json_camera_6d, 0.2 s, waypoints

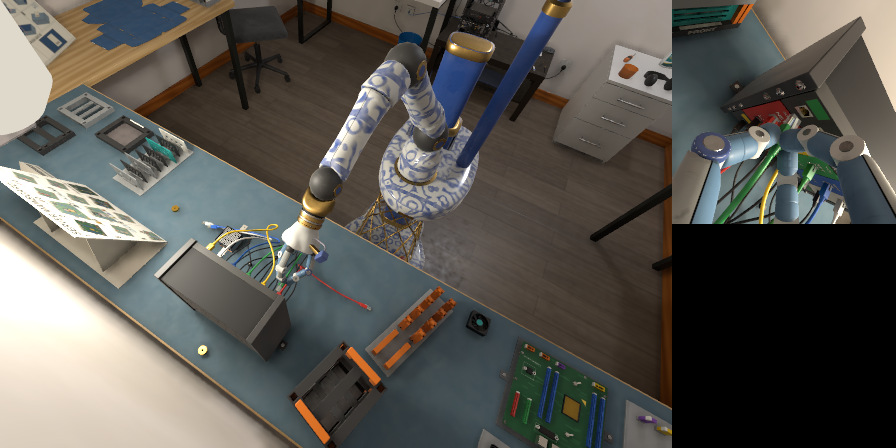R -124 132 749, -41 88 24, -91 -37 -20, 5, tips 0 -12 146, 4 2 142, -11 10 147. Base. Camera 953, 7 -52 -85
{"arm": {"position": [-0.124, 0.132, 0.749], "rotation": [0.086, 0.297, -0.951, -0.909, -0.367, -0.197], "gripper": 0.005, "thumb": [0.000, -0.012, 0.146], "index": [0.004, 0.002, 0.142], "middle": [-0.011, 0.010, 0.147]}, "base": [0.000, 0.000, 0.000]}

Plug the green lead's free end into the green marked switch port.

{"arm": {"position": [-0.126, 0.134, 0.748], "rotation": [0.047, 0.298, -0.953, -0.908, -0.384, -0.166], "gripper": 0.000, "thumb": [0.000, -0.009, 0.145], "index": [0.006, 0.003, 0.144], "middle": [-0.007, 0.004, 0.145]}, "base": [0.000, 0.000, 0.000]}
